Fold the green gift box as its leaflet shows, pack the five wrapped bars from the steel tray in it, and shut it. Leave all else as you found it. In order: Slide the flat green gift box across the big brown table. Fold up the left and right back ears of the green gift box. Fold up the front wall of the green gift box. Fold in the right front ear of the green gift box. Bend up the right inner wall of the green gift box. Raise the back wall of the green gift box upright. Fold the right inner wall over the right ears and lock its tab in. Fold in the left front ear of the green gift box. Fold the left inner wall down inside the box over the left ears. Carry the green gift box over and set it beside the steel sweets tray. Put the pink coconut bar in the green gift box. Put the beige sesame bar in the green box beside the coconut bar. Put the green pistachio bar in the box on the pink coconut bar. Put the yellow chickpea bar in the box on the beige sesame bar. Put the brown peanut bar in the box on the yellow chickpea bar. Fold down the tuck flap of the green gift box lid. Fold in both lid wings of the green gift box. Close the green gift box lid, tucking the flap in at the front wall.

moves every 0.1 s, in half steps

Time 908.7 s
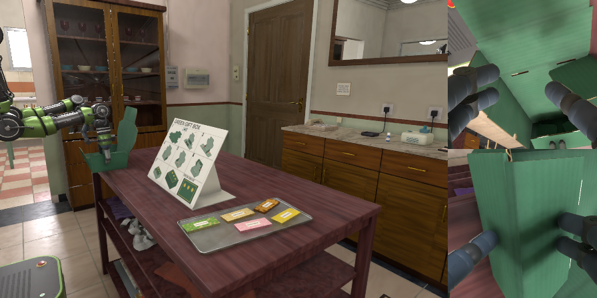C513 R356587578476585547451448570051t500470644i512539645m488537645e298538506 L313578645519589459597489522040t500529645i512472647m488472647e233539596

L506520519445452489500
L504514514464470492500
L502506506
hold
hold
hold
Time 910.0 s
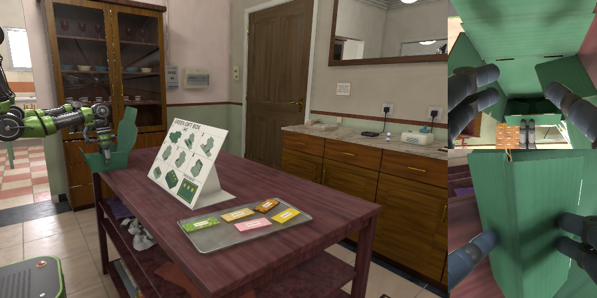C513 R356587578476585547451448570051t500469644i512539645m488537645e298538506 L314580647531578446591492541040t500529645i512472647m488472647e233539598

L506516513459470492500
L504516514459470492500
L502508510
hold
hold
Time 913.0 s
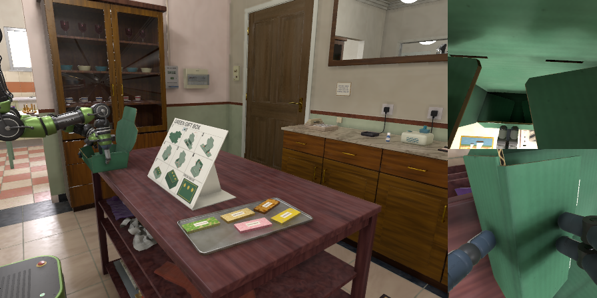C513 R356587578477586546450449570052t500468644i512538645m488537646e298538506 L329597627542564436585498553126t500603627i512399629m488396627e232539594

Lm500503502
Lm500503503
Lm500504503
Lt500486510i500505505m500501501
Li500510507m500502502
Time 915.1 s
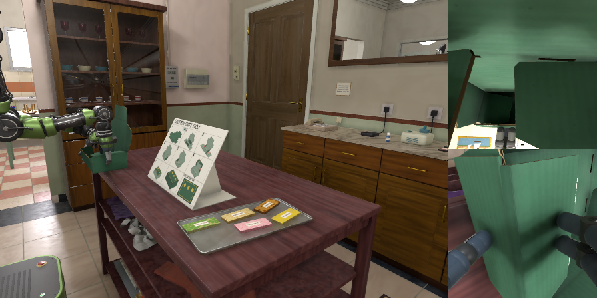C513 R357587578470579554454439564056t500465645i512538646m488537647e298539505 L330596627544564437584496554126t500582640i512407635m488394625e231539593

Rt500495501 Lt500484506m500502502
Lt500484506m500500501
Ri500498500 Lt500484506m500501501
Lt500484505
Ri500498500 Lt500484505
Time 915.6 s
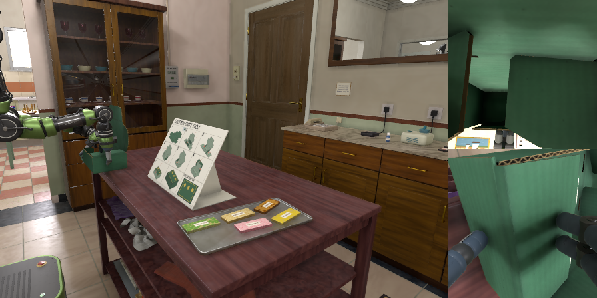C513 R357586577468576557455435562060t500460646i512537647m488537647e298539505 L330596627544564437583496555126t500573644i512408637m488396628e231539593

Lt500484504m500499499
hold
Rt500501500
R498504501499500498500t500499500i500499500m500491500
R497510499493498494500t500500499i500500501m500488500 Lt500494502
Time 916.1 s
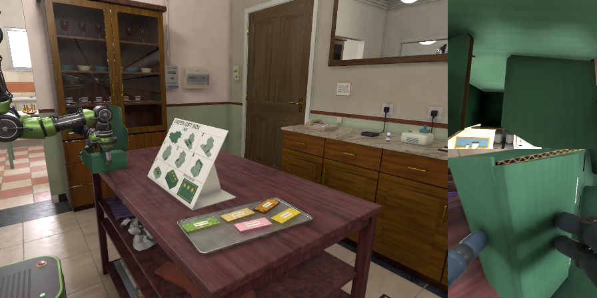C513 R357586577468576556455436562059t500460645i512537647m488535647e298539505 L330596627544564437583496555126t500570644i512408636m488396628e231539593

R497512499487494490500i500501500m500492500 Lt500491503
R497516497484492487500t500507500i500496500m500498499 Lt500489504m500501501
R497514497484494487500t500507500i500495499m500501499 Lt500487504
R497514497484496489500t500508500i500494499m500499499 Lt500485504
R497514499487498490500i500495499m500496499 Lt500484504
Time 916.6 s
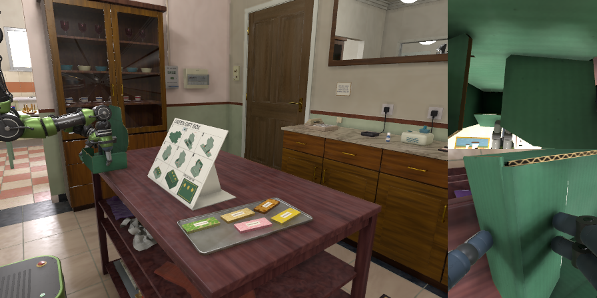C513 R357589577473585546448447567050t500466645i512534646m488532646e298539506 L330596627544564438583496555126t500569645i512408636m488396628e231539593

R497514499488500492500t500504500i500494500m500494500
R497516499490500491500m500495500
R497516499491502493500
R497518499491500493500m500497499
R497516499491500495500t500504500i500496499m500495499
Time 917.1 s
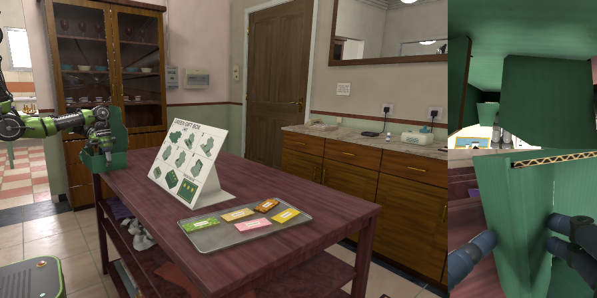C513 R357591576478589539445455571042t500469645i512529646m488527646e297538507 L330596627544564438583496555126t500567646i512408636m488396628e231539593

R497516499491500495500
R499516498491502495500t500504500i500497500
R499516498491502493500i500497500
R497516499491500493500t500503500i500497500m500497500
R497516499493500494500t500504500i500496500m500495500
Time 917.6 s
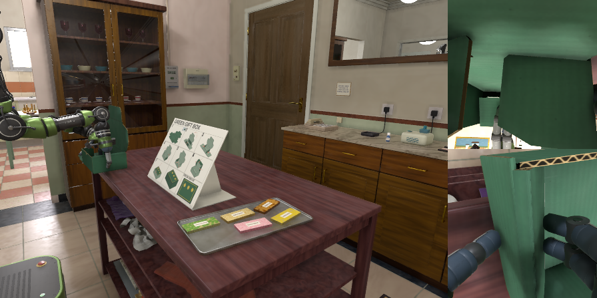C513 R357594576482592534444462573035t500473644i512525646m488525645e298538508 L330596627544564438583496555126t500567646i512408636m488396628e231539593

R499516498493500494500t500505500i500496500m500495500
R499518498491500495500t500506499i500495499m500495500
R497518499491500495500t500506499i500494499m500494500
R497516499491500495500t500506499i500494499m500493499
R497516499494500496500t500506499i500495499
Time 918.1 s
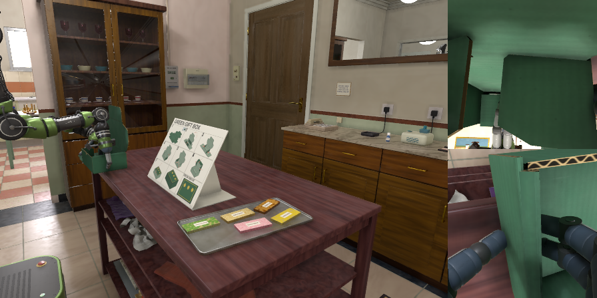C513 R358596575486595528442469576023t500479643i512519645m488518645e298538509 L330596627544564438583496555126t500567646i512408636m488396628e231539593

Ri500496499
Rt500501501i500499500m500499500
R494510502500500500500t500498502i500502501m500501501
Rt500496502i500503501m500503501
Rt500496502i500504501m500503501
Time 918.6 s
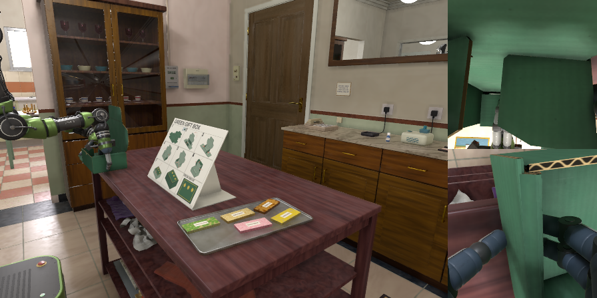C513 R358597575488596527442471576025t500478644i512520645m488519646e298538509 L330596627544564438583496555126t500567646i512408636m488396628e231539593

Rt500497502m500503501
Rt500498501i500503501
Rt500498500
Rt500499500m500501500
hold
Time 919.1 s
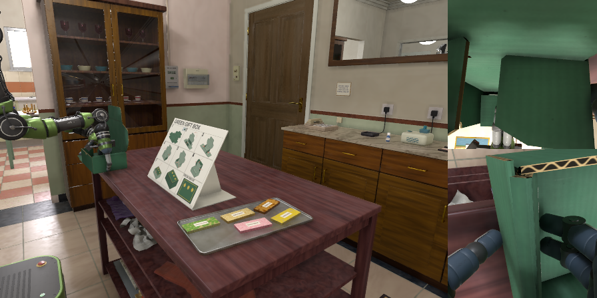C513 R357597576487596527442471576031t500474645i512523646m488522646e298538509 L330596627544564437583497555126t500565646i512409637m488396628e231539593

R499502498t500502500i500499500m500498500
R499502498503500503500t500511497i500492498m500491498
R501502497507500506500t500521493i500484495m500484495
R501500497512500508500t500521492i500485495m500484495
R501498497516500511500t500522492i500486496m500485495
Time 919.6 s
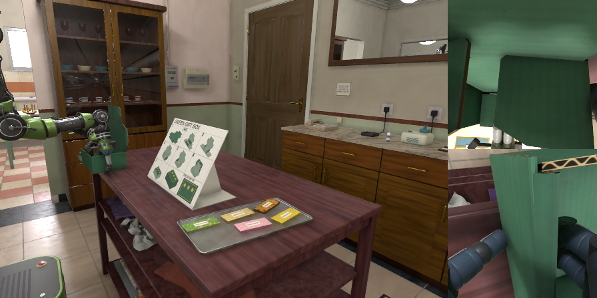C513 R358598575484594530443466575018t500480643i512515645m488515645e297538508 L330596627544564437583497555126t500564647i512409637m488396627e231539593

R501496497519498514500t500521492i500488496m500486495
R501496497520498515500i500488495
R504496498522498515500t500520492i500487494m500486494
R504498498522500515500i500486494m500485493
R504498498521500513500m500484493
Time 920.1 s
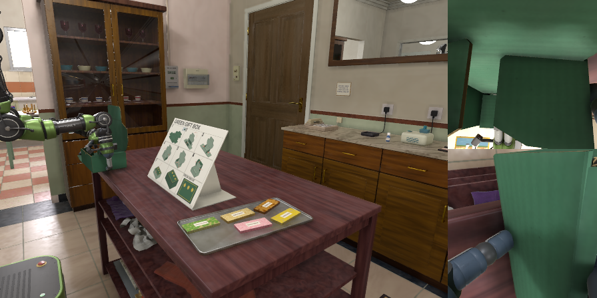C513 R358598574475587542447451569012t500485642i512514645m488514645e297539506 L330596627544564437583497555126t500564647i512409637m488395627e231539593

R502498499518500512500t500518493i500485493m500483492
R502496499
hold
R503494501505498502500
R501494502502500499500 Lt500510496
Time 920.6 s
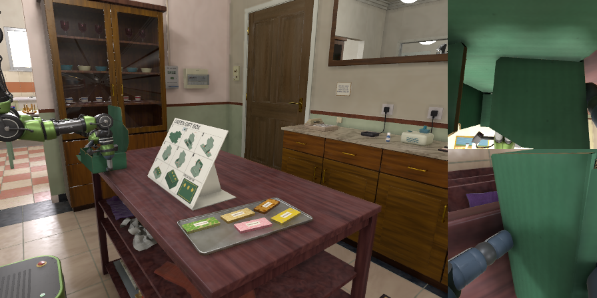C513 R359598573473585544447448568012t500484642i512514645m488514645e298539505 L330596627544564437583497555126t500561647i512409637m488396628e231539593

R501494502498500496500 Lt500512496
R501494502498500494500 Lt500512496
R498496501498500496500 Lt500505499i500505503
Lt500497501
Lt500495502m500501501
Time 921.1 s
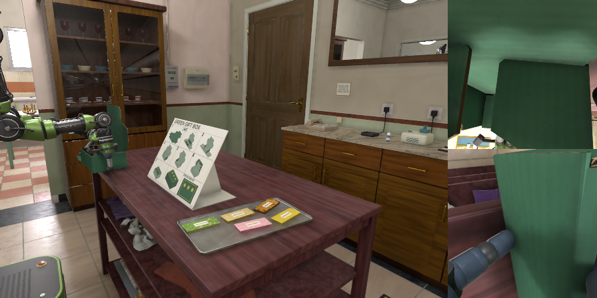C513 R359598574476588541446453569009t500486642i512512644m488512645e297539506 L330597626543564436584499554126t500571644i512411638m488397628e231539593

hold
hold
R496498502494502496500t500511497i500491496m500489495
R495500504487502490500t500505500i500495498m500494497
R493500505481502486500t500502501i500497499m500496498
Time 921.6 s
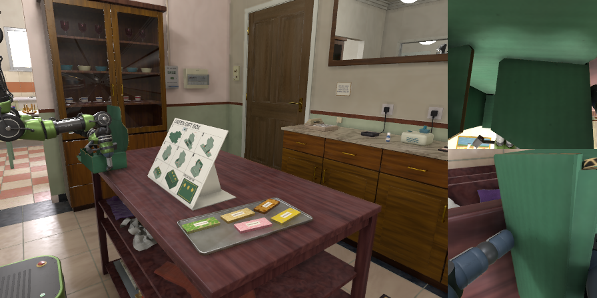C513 R359598574480591537445458572011t500485643i512512645m488513645e297539506 L330597626542564436584498554126t500568646i512411638m488397629e231539594

R493502505481502486500t500499501i500500499m500498498
R494502507480502485500t500498501i500502500m500500499
R494502507481502486500t500498501i500503500m500501500
R495502504486500489500t500498501i500503501m500501501
Rt500502500i500501500m500499500
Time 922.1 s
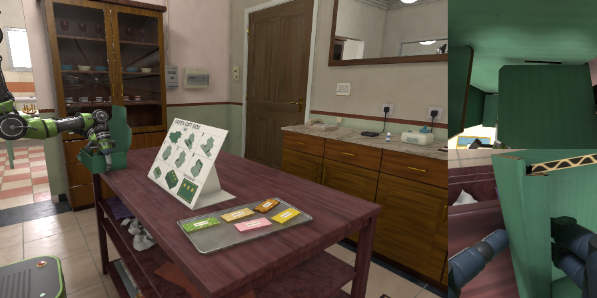C513 R358598575489596525442474577018t500480644i512516645m488515646e298538509 L330597626543564436584498554126t500569645i512411638m488397629e231539594

Rt500505499i500498500m500497499 Lt500497500
R499504498t500506498i500497499m500496498 Lt500494501
Rt500507498i500495499m500494498 Lt500493501
Lt500493501
Rt500505499i500497499
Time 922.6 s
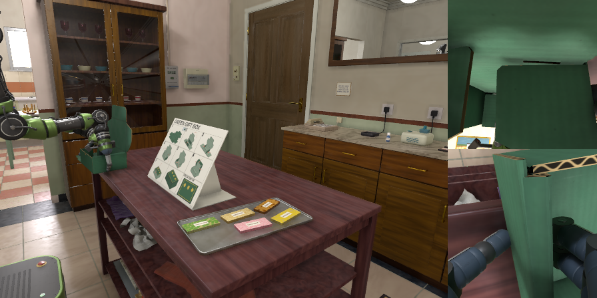C513 R358599574490597524442475577014t500482644i512513645m488513645e297538509 L330597626543564436584498555126t500565645i512411638m488396628e231539594

Ri500499500m500497500 Lt500495502m500502502
Rt500503500m500498500
R499502498t500510497i500495498m500493498
R500502496t500519492i500487495m500486494
R502502495t500523489i500484493m500483492
Rt500522489i500484493m500483492
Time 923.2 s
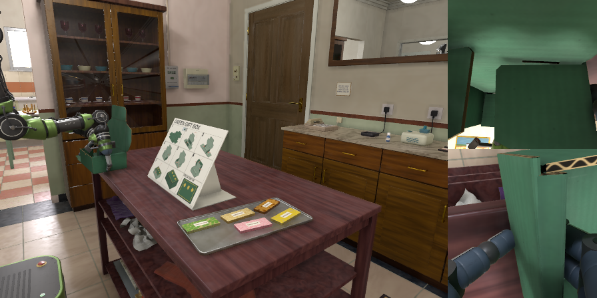C513 R359599574490597524442475577004t500487642i512508643m488509644e297538509 L330597626543564437584498555126t500565646i512410638m488396628e231539593

Rt500520491
Rm500485494
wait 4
R498498501497500497500
R498500501488502492500
R496500502482502488500
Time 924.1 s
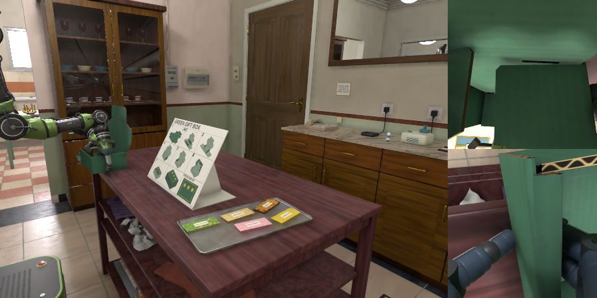C513 R359599574492598520441479578004t500488643i512508643m488509644e297538509 L330597626543564437584498555126t500565646i512410638m488396628e231539593

R495500504478502484500
R495500504481502486500
hold
hold
R500500500499500498500
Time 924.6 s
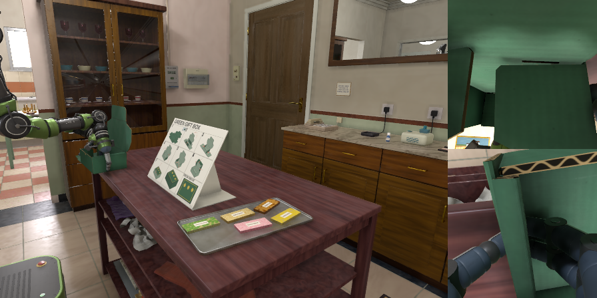C513 R359599574499599511441491580004t500487643i512507643m488508644e298538512 L330597626543564437584498555126t500565646i512410638m488396628e231539593

hold
hold
hold
Rt500520490m500487494 Lt500501500i500502502m500501501
Lt500501500i500499500m500499500
Lt500501500i500499499
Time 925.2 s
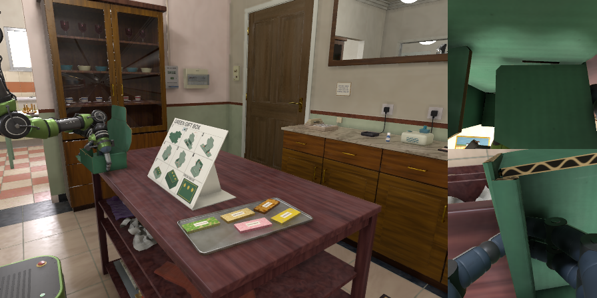C513 R359599574500599511441492580004t500487643i512507643m488508644e298538512 L330597626543564437584498555126t500566646i512409638m488396627e231539593

R497500499 L496498500t500502500i500498497
L479498511500496500500t500503500i500497496
L461496526500492500500t500513497i500493494m500501500
L447492538500490500500t500531484i500486490m500501501
Rt500521490i500486493 L446490545t500532481i500490493m500501500
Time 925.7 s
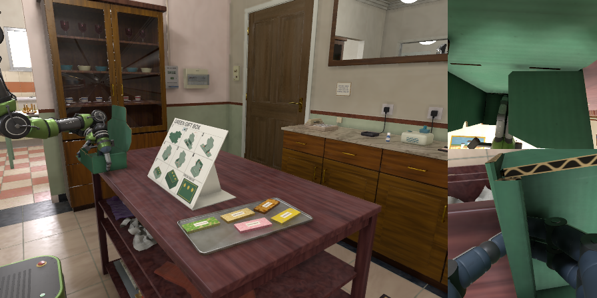C513 R359599574500599511441491580004t500487643i512507643m488508644e298538512 L324596631546564438581498558126t500587638i512399630m488398630e229540592

L448488551500496500500i500494496
L455482552t500510492
L462470547i500499500m500497496
L467458540i500501500
L475444528i500501501m500495495
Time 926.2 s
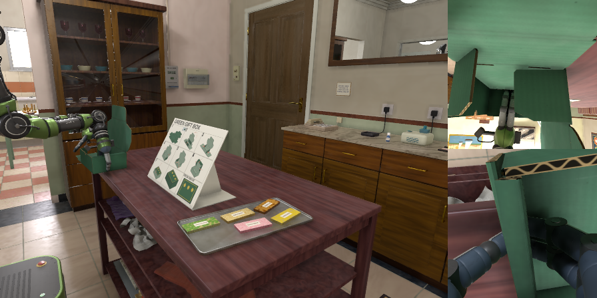C513 R359599574500599511441492580003t500487643i512507643m488508644e298538512 L315591641547564439580498559126t500603627i512397629m488401632e229539593

L482434519
L488430512
L489432509
L492452506
hold
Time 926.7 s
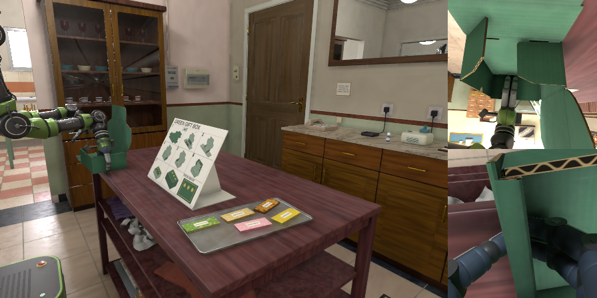C513 R359599574500599511441492580003t500487643i512507643m488508644e298538512 L312578644546564439580498559126t500603627i512397628m488401632e229539593

hold
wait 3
L499498498
Ri500485492m500487495 L498496496
hold
hold
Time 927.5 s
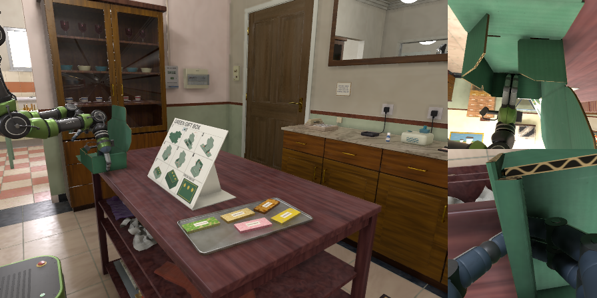C513 R359599574500599511441492580003t500487643i512507643m488508644e298538512 L312577644546564439581498559126t500603627i512397629m488401632e229539593

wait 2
Lt500496503i500504503m500498498
Lt500487510i500513510m500510506
Lt500478516i500522515m500516511
Lt500476516i500524515m500518511
Li500518510
hold
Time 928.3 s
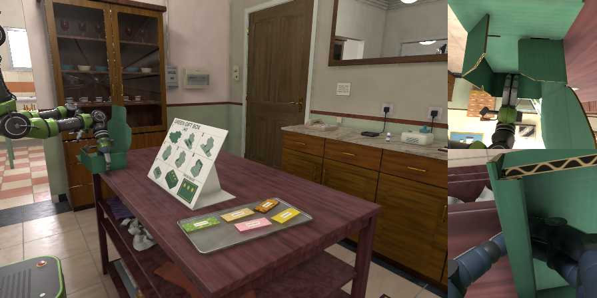C513 R359599574500599511441492580003t500487643i512507643m488508644e298538512 L312577644546564439581498559126t500579644i512421645m488423647e229539593

hold
Lm500496497
L498496496504502500500t500495500i500505500m500504498
L494488485522518501500t500488500i500513500m500512498
L487478471545534502500
